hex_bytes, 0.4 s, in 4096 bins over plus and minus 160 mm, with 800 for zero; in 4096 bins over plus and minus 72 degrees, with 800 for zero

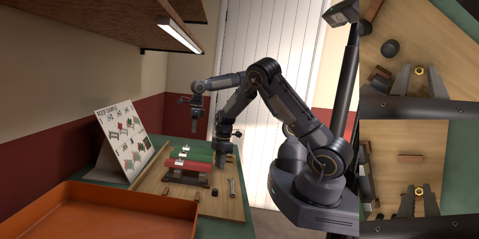R 100 304 1319, 0 100 0, 6 0 100, 12. L 219 413 1123, 0 100 0, 38 0 -92, 27. Base. Camera 439, 2 19 98, 100 -9 0

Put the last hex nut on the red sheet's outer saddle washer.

800800800800800800FFF7FF8008088057FE7FFFFF800800800
